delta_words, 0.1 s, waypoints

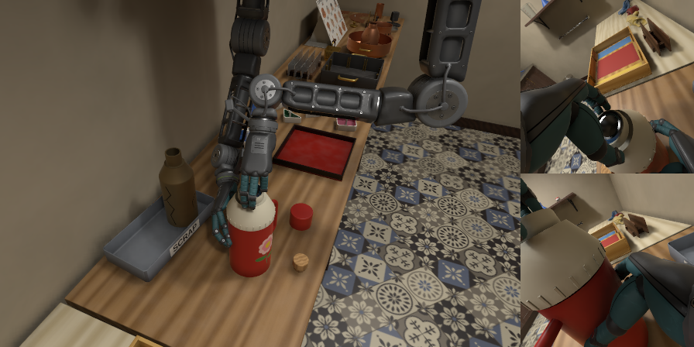R -24 695 629, 63 48 -61, -70 -1 -72, 96, tips 15 -14 122, 21 103 125, 4 100 126, -12 96 123. L -7 551 617, -1 100 0, 10 0 99, 69, tips 15 -4 125, 24 -89 126, 6 -89 126, -10 -40 66. Base. Camera 802, 2 63 78, 100 -3 0

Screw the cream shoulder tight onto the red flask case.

R away 1 tipaway 0 close 10t497547501i500468504m501479499r500495500 L down 2 away 2 ccw 9 tipright 1 open 1t500501500m500500500r500500500 B500500500
